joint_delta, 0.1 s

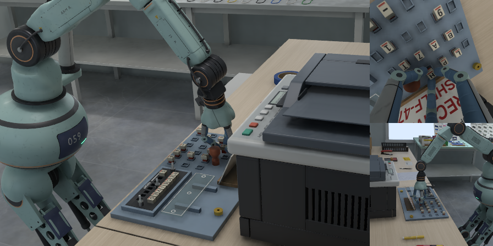R joints -3 44 93 21 36 -41, 525 88 59, 1 22 -98, 89 45 11, 17, tips 0 -17 146, 13 7 146, -15 9 146. Torso joints 272. Base. Camera 1126 -1231 811, -44 80 -42, 89 44 -9

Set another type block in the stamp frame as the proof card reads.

R510454524491523501485t500504498i495498498m506496497 B500500500
